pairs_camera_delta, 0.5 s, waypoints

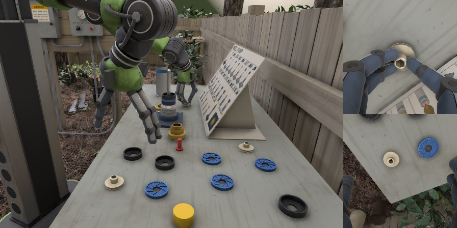R -101 30 516, -1 93 37, 91 16 -39, 126, tips 0 -75 146, 12 74 147, -12 74 147. L 67 -61 1059, -1 93 37, 82 -21 54, 10, tips 0 17 146, 12 -10 147, -12 -10 147. Base. Camera 365, 1 -93 -37

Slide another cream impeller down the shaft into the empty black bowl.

R: position x=+0 y=+0 z=+0 rotation rx=+0.0 ry=+0.0 rz=-0.1 | L: position x=-12 y=-62 z=-78 rotation rx=+0.0 ry=+0.0 rz=+0.0 grip=-10 thumb thumb_x=+0 thumb_y=-11 thumb_z=-4 index index_x=+0 index_y=+9 index_z=-3 middle middle_x=+0 middle_y=+6 middle_z=-3
